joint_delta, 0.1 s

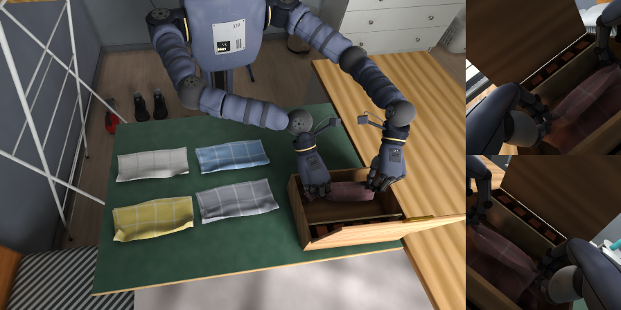R joints 86 -1 -88 55 -133 61 -110, 721 85 90, 15 13 -98, 99 -3 14, 0, tips 17 43 122, 24 58 125, 6 56 124, -10 43 56, -22 42 51. L joints 73 33 -57 54 77 -56 -8, 754 244 92, 8 -17 -98, -92 37 -14, 0, tips 16 -43 123, 23 -55 124, 5 -54 124, -10 -43 56, -22 -42 51. Torso joints 578. Base. Camera 998 -274 799, -55 18 -82, 31 95 0

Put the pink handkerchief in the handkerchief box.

R491490495466493473491500t501511496i499492497m499494497r500500500l500500500 L494481508463505525469500t502486494i499507497m500505497r500500500l501501500 B500500500
